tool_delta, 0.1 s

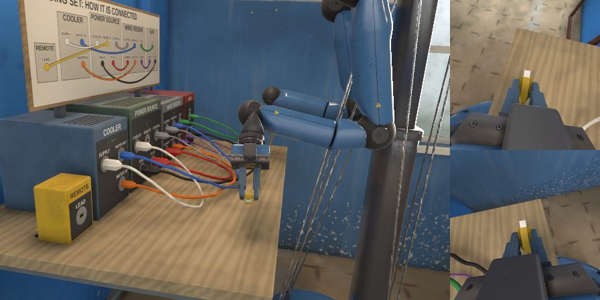R 229 324 1570, 17 74 65, 97 -2 -23, 22. L 73 324 806, -3 75 -66, -99 6 11, 22. Base. Camera 427, 1 26 97, 100 -5 0

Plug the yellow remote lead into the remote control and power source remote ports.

R497546487498506500478 L515464504505507500478 B500500500
